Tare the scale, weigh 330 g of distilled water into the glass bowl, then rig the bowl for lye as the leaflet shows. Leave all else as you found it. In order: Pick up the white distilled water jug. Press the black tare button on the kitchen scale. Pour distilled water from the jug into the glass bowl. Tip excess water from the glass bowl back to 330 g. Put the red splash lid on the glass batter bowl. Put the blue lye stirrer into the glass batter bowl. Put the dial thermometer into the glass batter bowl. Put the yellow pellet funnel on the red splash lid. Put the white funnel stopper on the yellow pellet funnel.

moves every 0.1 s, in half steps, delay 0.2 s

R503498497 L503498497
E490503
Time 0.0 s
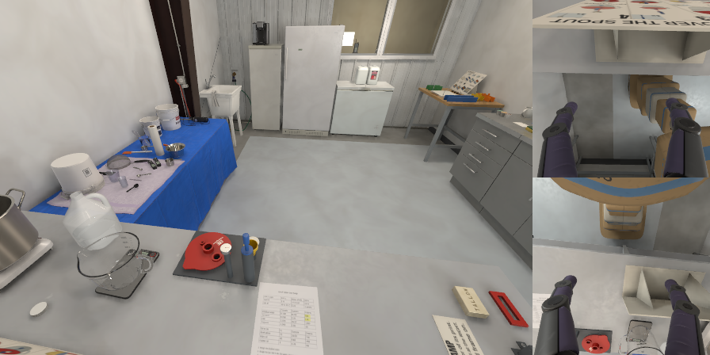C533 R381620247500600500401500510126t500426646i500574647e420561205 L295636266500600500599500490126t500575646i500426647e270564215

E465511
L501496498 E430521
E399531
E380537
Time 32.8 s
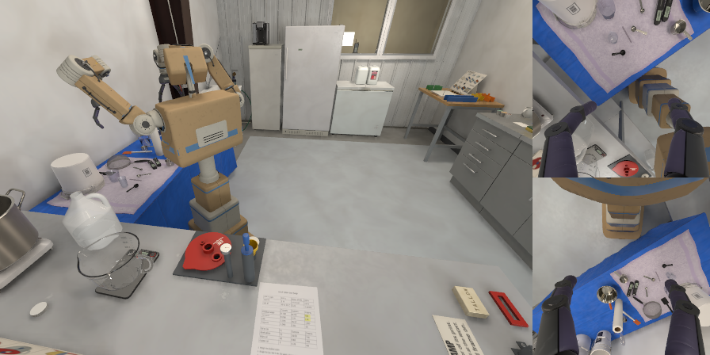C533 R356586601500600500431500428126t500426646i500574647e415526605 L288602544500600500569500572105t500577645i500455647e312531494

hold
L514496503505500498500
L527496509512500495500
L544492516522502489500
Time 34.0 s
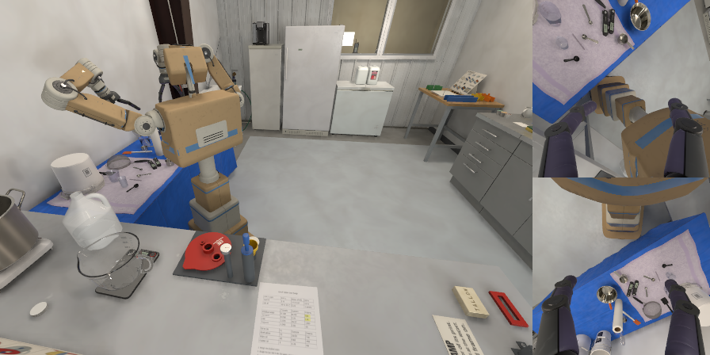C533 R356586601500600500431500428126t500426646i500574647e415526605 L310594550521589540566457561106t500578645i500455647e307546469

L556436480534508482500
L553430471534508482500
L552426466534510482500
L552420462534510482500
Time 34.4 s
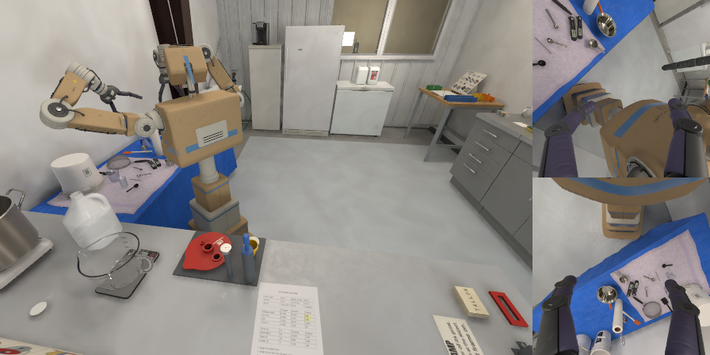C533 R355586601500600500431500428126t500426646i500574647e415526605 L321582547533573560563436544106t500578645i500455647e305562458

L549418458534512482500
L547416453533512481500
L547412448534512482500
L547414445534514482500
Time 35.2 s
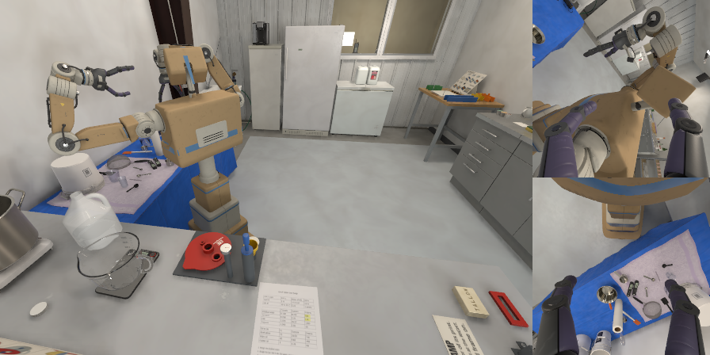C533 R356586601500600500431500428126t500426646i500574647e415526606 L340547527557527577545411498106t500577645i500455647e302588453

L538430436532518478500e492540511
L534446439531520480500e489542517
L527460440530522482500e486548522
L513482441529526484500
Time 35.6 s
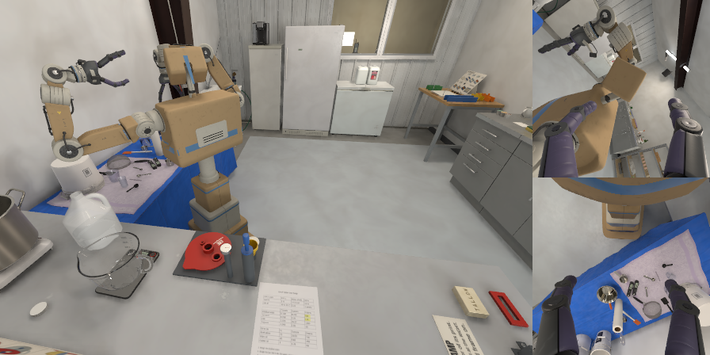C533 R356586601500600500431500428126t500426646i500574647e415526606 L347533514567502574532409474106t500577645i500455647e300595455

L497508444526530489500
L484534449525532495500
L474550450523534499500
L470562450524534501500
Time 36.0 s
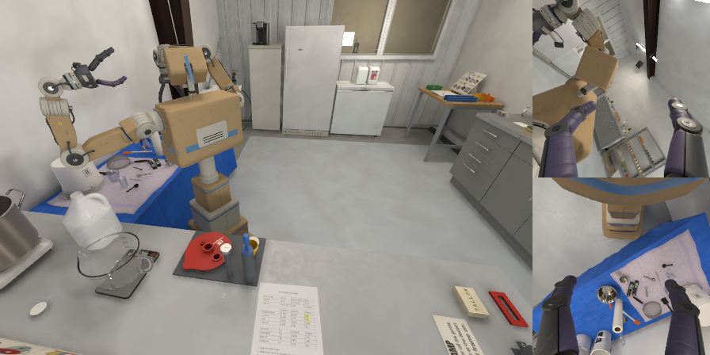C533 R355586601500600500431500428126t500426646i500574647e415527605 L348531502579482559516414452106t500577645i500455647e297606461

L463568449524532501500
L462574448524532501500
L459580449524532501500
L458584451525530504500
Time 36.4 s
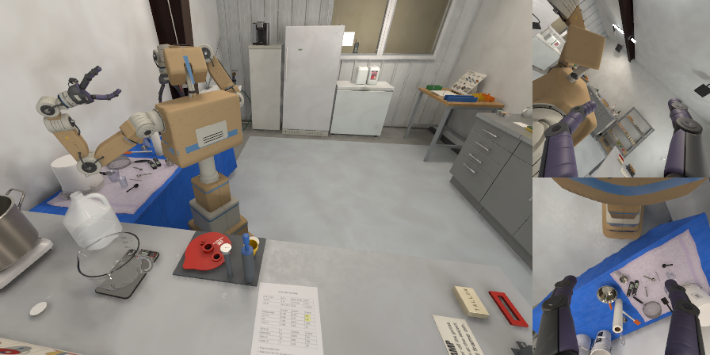C533 R355586601500600500431500428126t500426646i500574647e415526605 L341544490589473536503424435106t500577645i500455647e295624477

L458584451525528504500
L457586453523528503500
L456590454523526503500
L456590454525524504500
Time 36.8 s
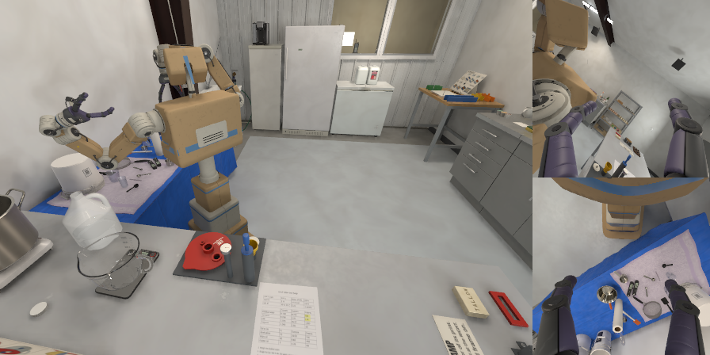C533 R355586601500600500431500428126t500426646i500574647e415526605 L331562479594468512488437424106t500577645i500455647e296634504

L456590454525524504500
L457590457525524504500
L460590461523522503500
L460590464524522506500
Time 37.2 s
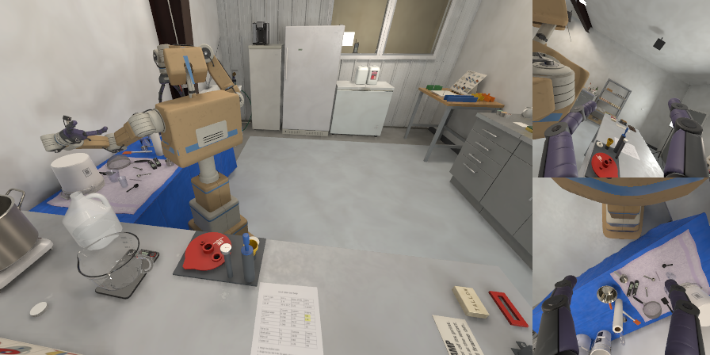C533 R355586601500600500431500428126t500426646i500574647e415526605 L321582470594468490475451417106t500577645i500455647e295624531

L460592464524520506500
L460594464527520505500
L462594464527518505500
L463594467527518505500
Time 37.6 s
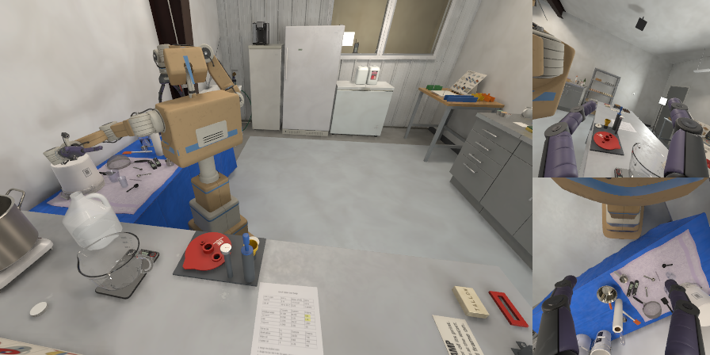C533 R355586601500600500431500428126t500426646i500574647e415526605 L312602462592472472463465414106t500577645i500455647e292610537

L465596468527518505500
L468598470529518506500
L471598474530518507500
L474598477531516509500
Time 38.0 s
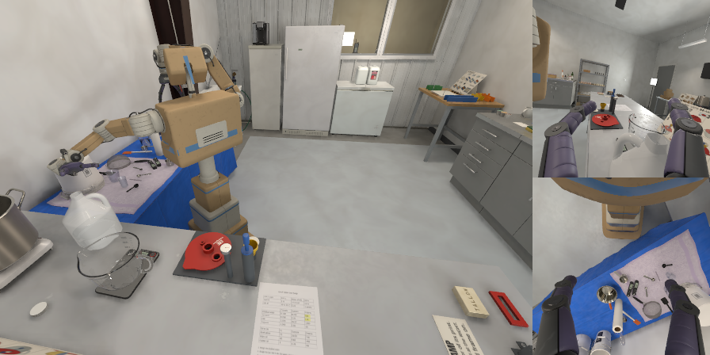C533 R355586601500600500431500428126t500426646i500574647e415526605 L303623454587481456452481414106t500577645i500455647e288607532

L476596481531516509500
L485574485525512508500
L493548492518508505500
L499522497509504505500
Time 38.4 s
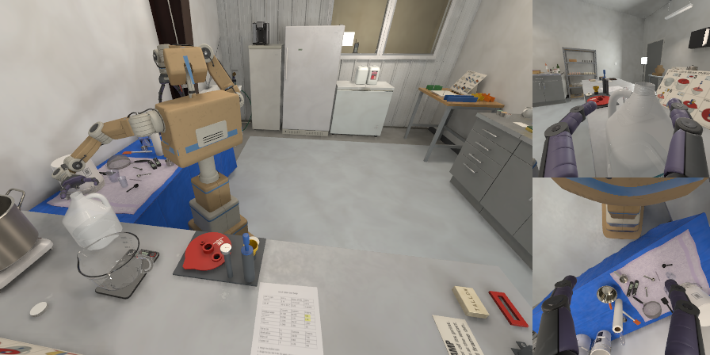C533 R355586601500600500431500428126t500426646i500574647e415526605 L297644450582495443443496418106t500577645i500455647e286608526

L503506499
hold
hold
L510496489
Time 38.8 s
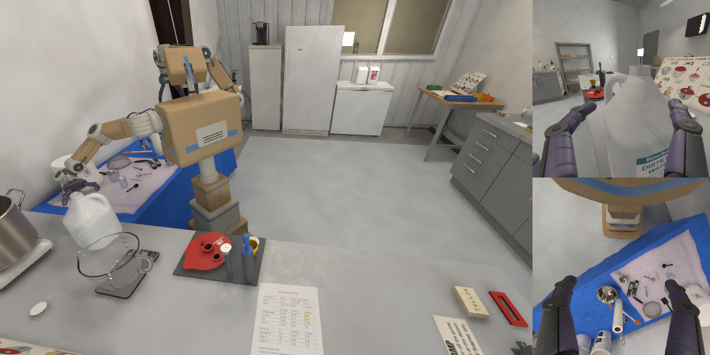C533 R356586601500600500431500428126t500426646i500574647e415526605 L296649449581500441441499419106t500577645i500455647e286608524

L518498478
L529500461501500498500
L538502450
L539502446
L536500449
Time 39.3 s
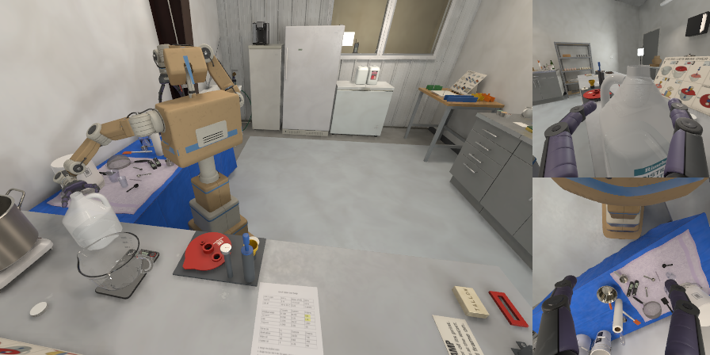C533 R355586601500600500431500428126t500426646i500574647e415526605 L299649445581500441441500419106t500577645i500455647e286609522

L529498457
L526498464
L520498470502502501500
L518496473
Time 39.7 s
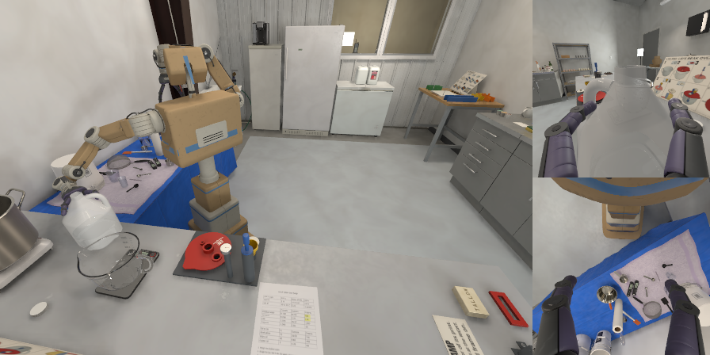C533 R355586601500600500431500428126t500426646i500574647e415526605 L305650434581499442442500419106t500577645i500455647e285611517

L512492477501500498500
L505488478502500496500i500503500
L498484483503502495500i500505500
L490482488505504494500i500506500
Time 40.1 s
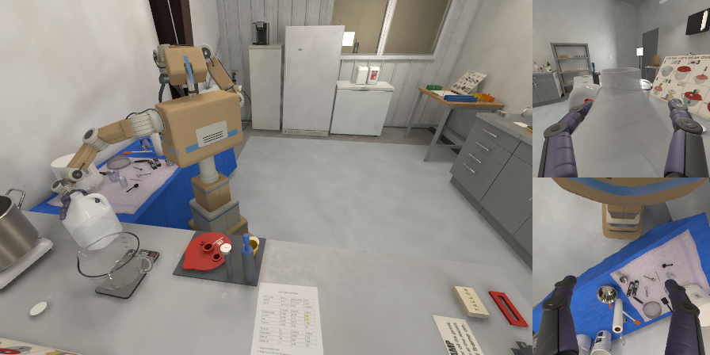C533 R356586601500600500431500428126t500426646i500574647e415526605 L308649428581500441441501419107t500577645i500454647e285612514

L479482489506506488500i500508500
L470480484508508484500i500508499
L465480481510510480500i500507499
L462480482511512479500i500504499
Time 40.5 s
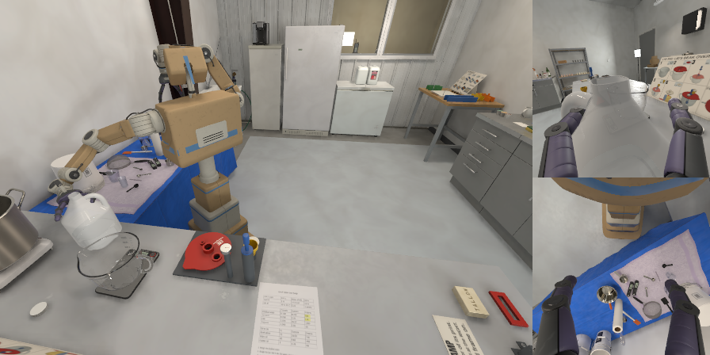C533 R356586601500600500431500428126t500426646i500574647e415526605 L306647425580497439440507421105t500578645i500456647e285613513

L462484482512512477500i500499500
L462482482512512477500i500494501
L473470486512508477500i500488501
L487458491511504479500i500484501
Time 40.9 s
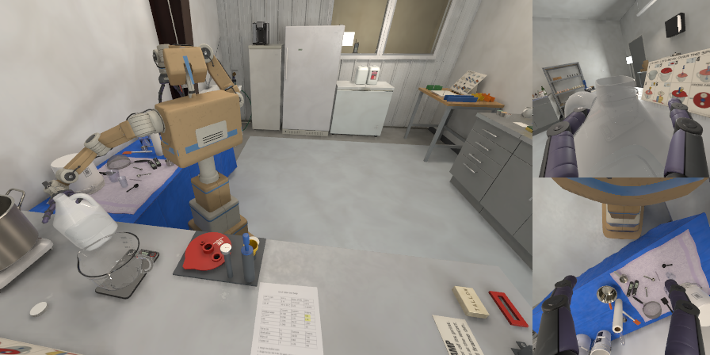C533 R355586600500600500431500428126t500426646i500574647e415526605 L297644421574490433436521426100t500578645i500461646e287618512

L499456497509502482500i500480500
L506464501506502488500t500501500i500479498
Li500482496
Li500490496
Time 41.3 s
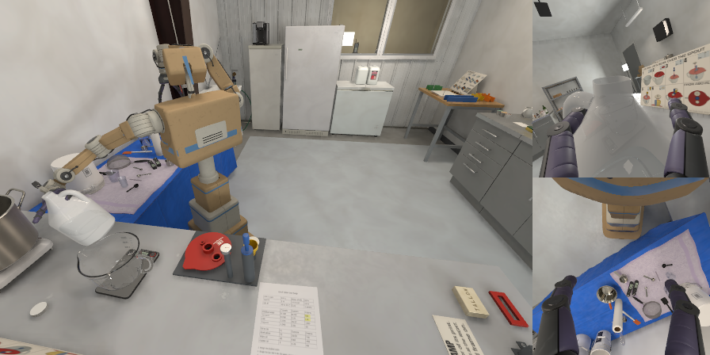C533 R355586600500600500431500428126t500426646i500574647e416526606 L292639419569484430437534430107t500578645i500454648e287619512

Li500501496
Lt500499500
L504490500t500498500i500499498
hold
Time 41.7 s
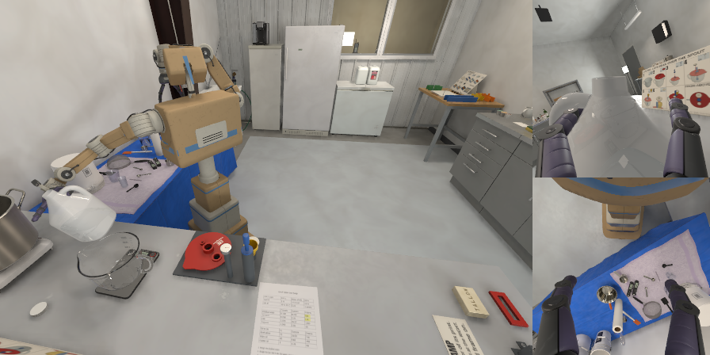C533 R355586600501600500431500428126t500426646i500574647e416526606 L293637419568483429437535431114t500579645i500448645e288620513

hold
Lt500497501
Lt500496501
Lt500482506
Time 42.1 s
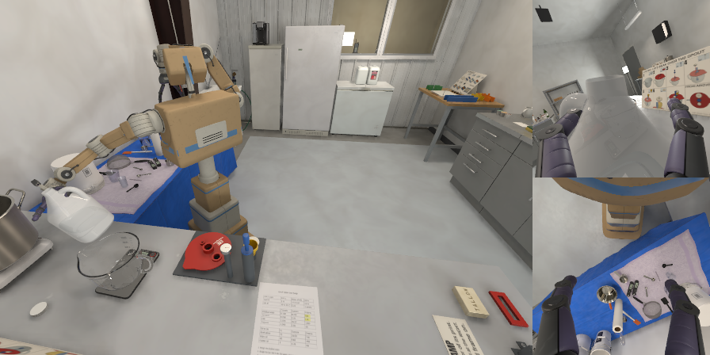C533 R355586601500600500431500428126t500426646i500574647e416526606 L292637419568483429437535431106t500577645i500454644e288620513

Lt500483505
Lt500485504
Lt500492501
Lt500494500
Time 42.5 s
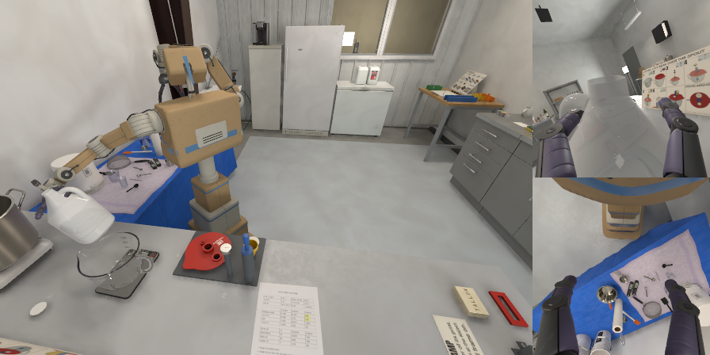C533 R355586600500600500431500428126t500426646i500574647e416526606 L293637419568483429437535431091t500561650i500454644e288620513

Lt500494500
Lt500493499
Lt500492499
Lt500492499
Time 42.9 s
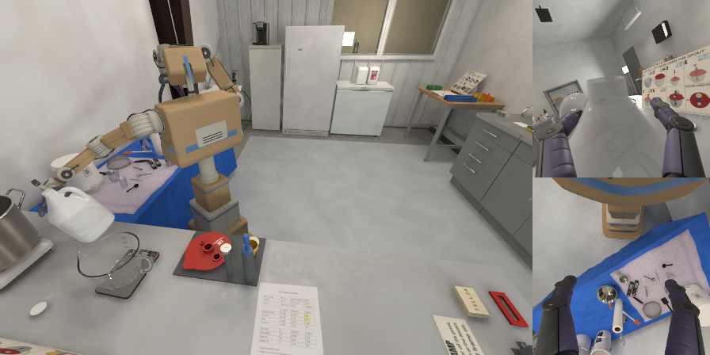C533 R355586601500600500431500428126t500426646i500574647e416526606 L292637419568483429437535431081t500551651i500454644e287620513

Lt500492498
Lt500492498
Lt500492497
Lt500494498
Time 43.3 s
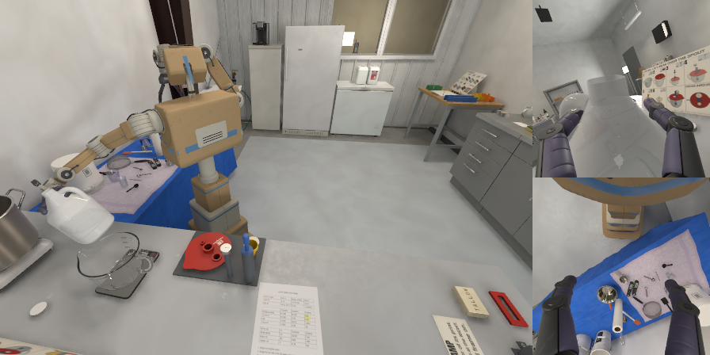C533 R355586601500600500431500428126t500426646i500574647e416526606 L293637419568483429437535431070t500541650i500454644e287620513

Lt500496498
hold
hold
hold
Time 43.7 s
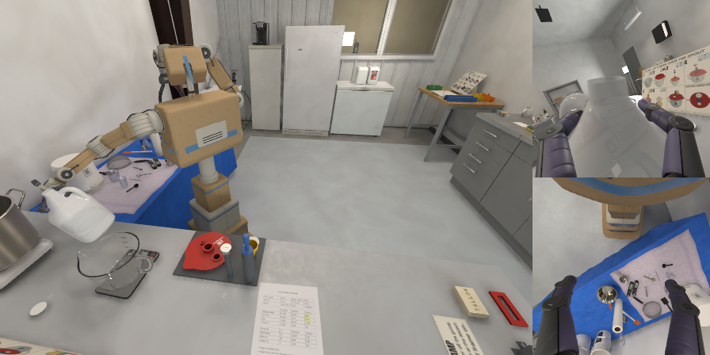C533 R355586601500600500431500428126t500426646i500574647e416526606 L292637419568483429437535431061t500532647i500454644e288620513

hold
hold
hold
hold
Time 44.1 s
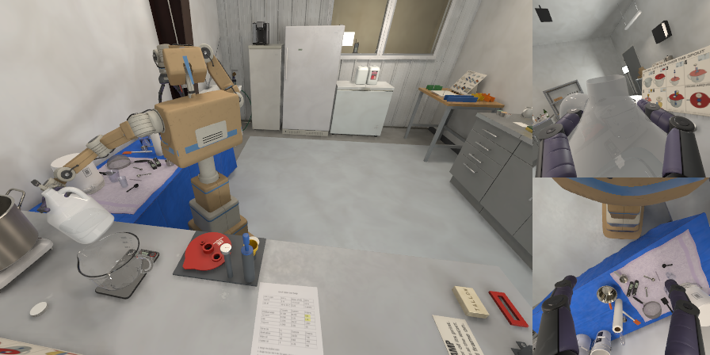C533 R355586600500600500431500428126t500426646i500574647e416526606 L293637419568483429437535431061t500531646i500454644e287620513

hold
hold
hold
hold
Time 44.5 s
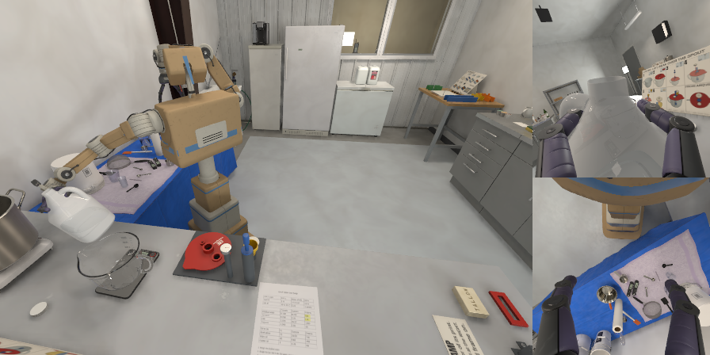C533 R355586601500600500431500428126t500426646i500574647e416526606 L292637419568483429437535431061t500531646i500454644e288620513

hold
hold
hold
hold
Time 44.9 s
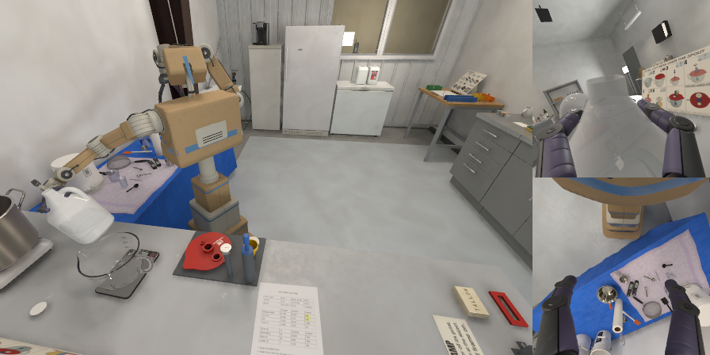C533 R355586601500600500431500428126t500426646i500574647e416526606 L293637419568483429437535431061t500531646i500454644e287620513

hold
L504492500
hold
hold
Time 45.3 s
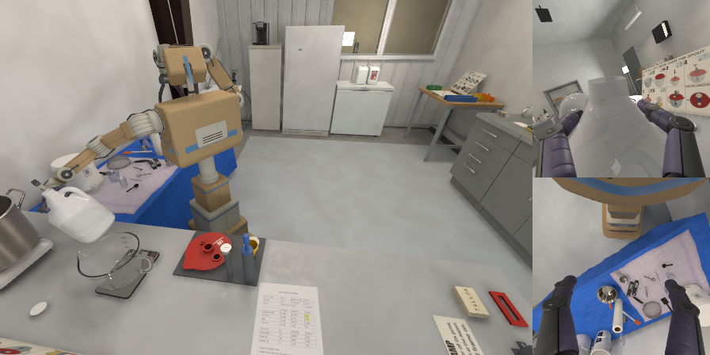C533 R355586601500600500431500428126t500426646i500574647e416526606 L293637419568483429437535431061t500531646i500454644e288620513

hold
hold
hold
hold
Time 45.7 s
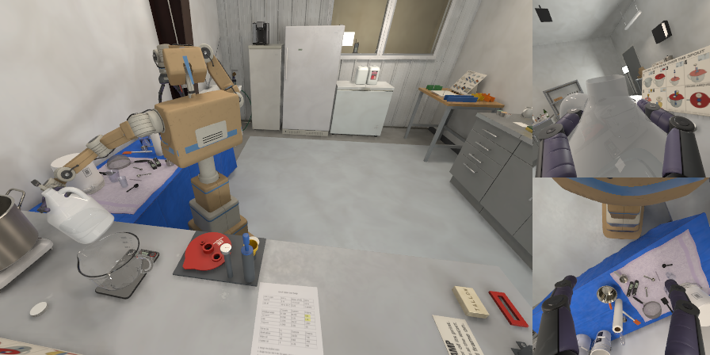C533 R355586601500600500431500428126t500426646i500574647e416526606 L293637419568483429437535431061t500531646i500454644e288620513

hold
hold
hold
hold
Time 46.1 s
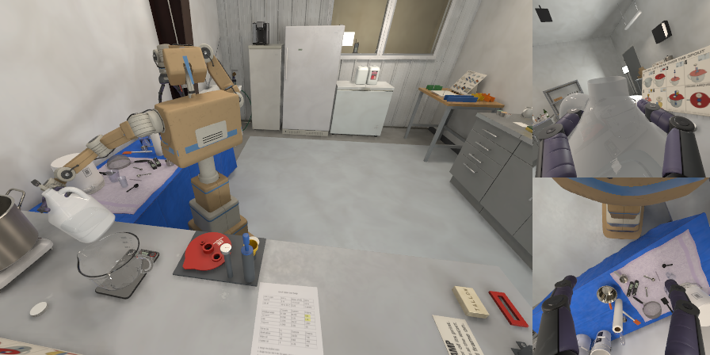C533 R355586601500600500431500428126t500426646i500574647e416526606 L293637419568483429437535431061t500531646i500454644e288620513

hold
hold
hold
hold
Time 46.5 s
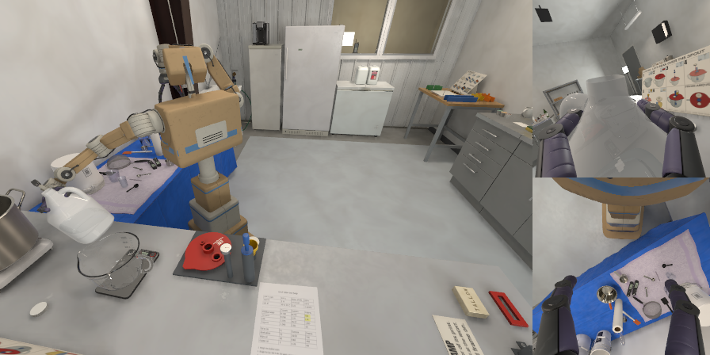C533 R355586601500600500431500428126t500426646i500574647e416526606 L292637419568483429437535431061t500531646i500454644e288620513

hold
hold
L504492502506500497500
L503496506508500493500
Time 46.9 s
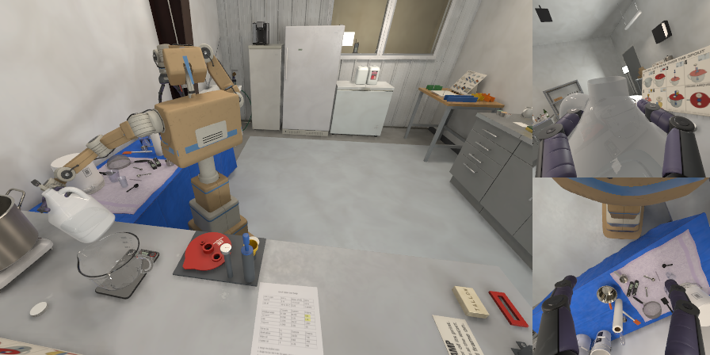C533 R355586601500600500431500428126t500426646i500574647e416526606 L293637419568483429437535431061t500531646i500454644e288620513

L502498514509500487500
L498504530512500477500
L492508545516502470500
L479502566517504473500
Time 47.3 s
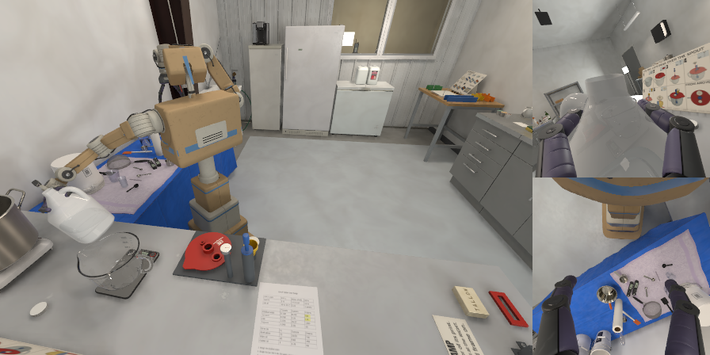C533 R355586600500600500431500428126t500426646i500574647e416526606 L292638420568482429438539431061t500532646i500455644e288620514

L463492580514508478500t500499500
L451480585509510487500t500498500
L447470580506510492500
L442460576505512496500t500497500
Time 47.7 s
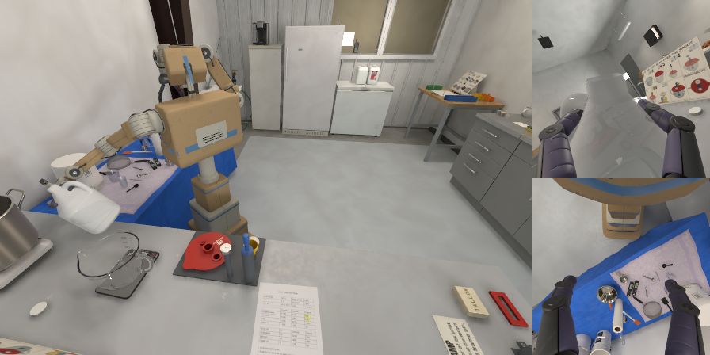C533 R355586601500600500431500428126t500426646i500574647e416526606 L287639433562476425444553437061t500532646i500455644e291623523

L440452572505514496500t500499500
L442442567505514494500
L443440565505514494500
L441438566505516494500
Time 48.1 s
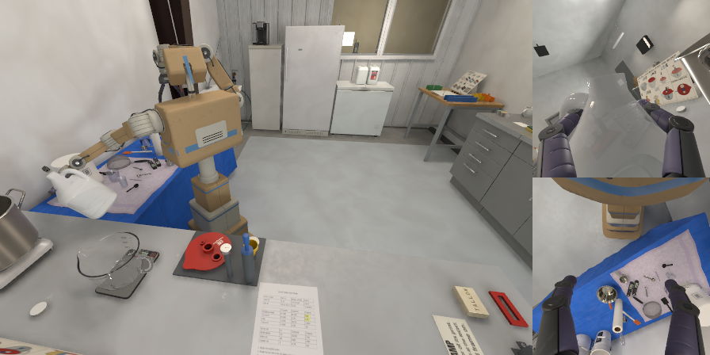C533 R355586601501600500431500428126t500426646i500574647e416526606 L274633449554475420439554442060t500531646i500455644e293619533

L440440563504516493500t500499499
L440438563504518493500
L442436560503518495500
L442434560505520496500
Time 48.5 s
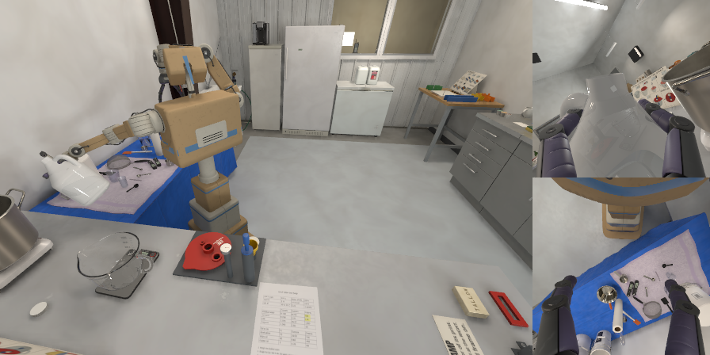C533 R355586601500600500431500428126t500426646i500574647e416526606 L261623463545475414434555449061t500532646i500455644e294614539

L444432556504520493500
L444432556504522493500
L445430557504522493500
L445430557504524493500
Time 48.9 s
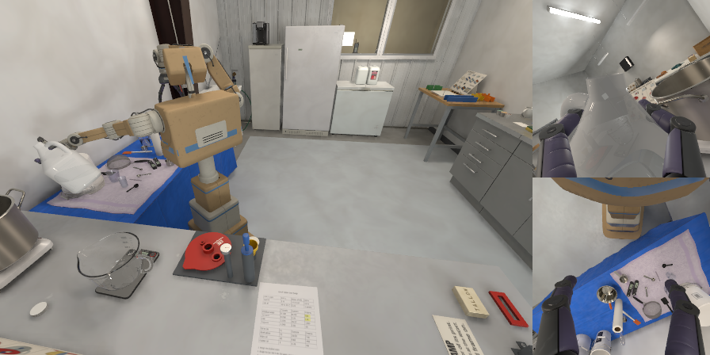C533 R355586601500600500431500428126t500426646i500574647e416526605 L248611475533475409428555459060t500532645i500455644e294608542

L446428555504524493500
L449426555504526493500
L449424555502528492500
L452426554502530492500
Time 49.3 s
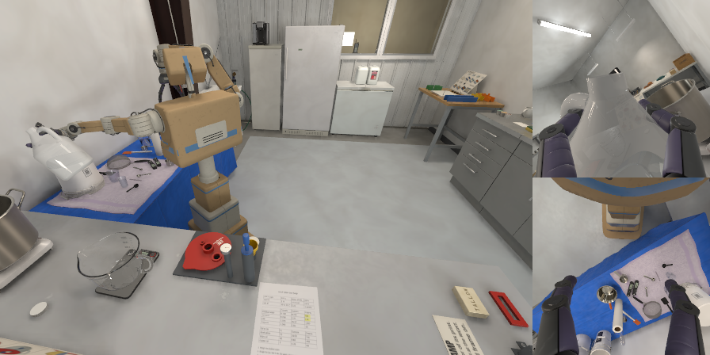C533 R355586601500600500431500428126t500426646i500574647e416526605 L235598487518475405422556471060t500532645i500455644e292602542

L453424552501532494500
L453422555501534494500
L458424555502536492500
L464426551502538492500t500499501
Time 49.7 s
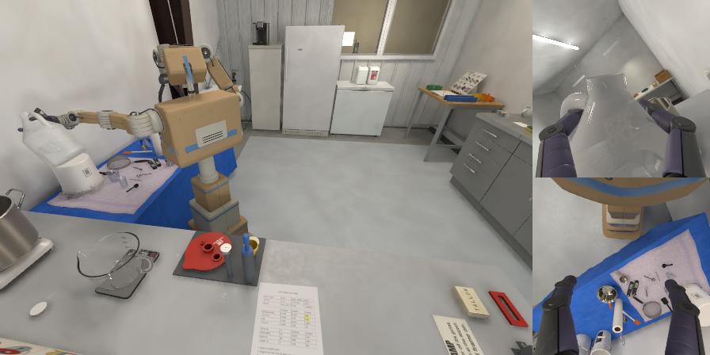C533 R355586601500600500431500428126t500426646i500574647e416526605 L223585499498475403418556487060t500532645i500455644e291594542

L471430548502538492500t500498501
L475434543499538493500
L481440537499538493500t500496501
L488454528499530493500t500495500
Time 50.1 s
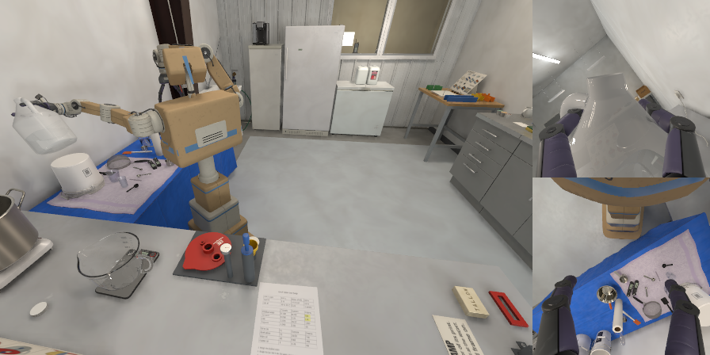C533 R355586601501600500431500428126t500426646i500574647e416526605 L214571510474475407418557508061t500533646i500455644e295587547

L495468518501520494500
L500480509499512493500
hold
hold
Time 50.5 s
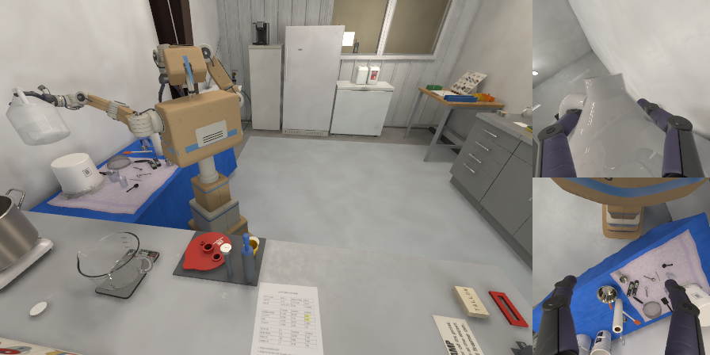C533 R355586601501600500431500428126t500426646i500574647e416526605 L209563517456476414421557524061t500531647i500453643e300587554

L505490498497500492500
L505490498497500489500
hold
L508490497
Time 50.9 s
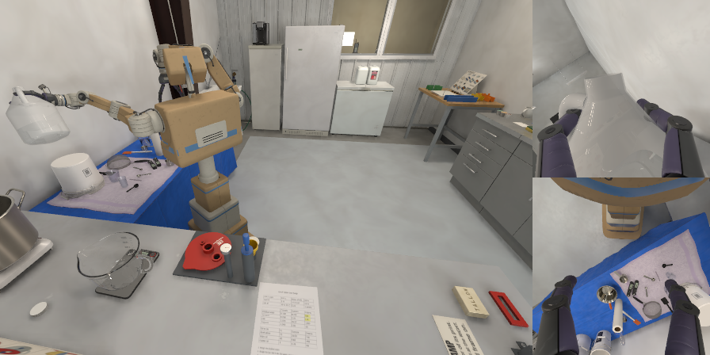C533 R355586601500600500431500428126t500426646i500574647e416526605 L209563517454476415422557526061t500530647i500453643e301588555

L508490497498500490500
hold
hold
hold
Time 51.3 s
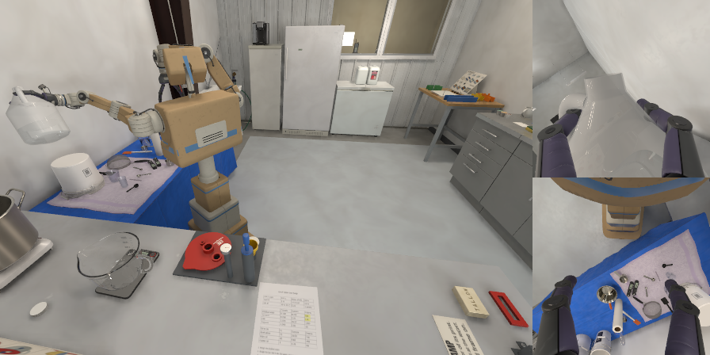C533 R355586601501600500431500428126t500426646i500574647e416526605 L209563517453476415423559526061t500530647i500453643e302588555

hold
L507490499
L510490498
L510490498496500491500
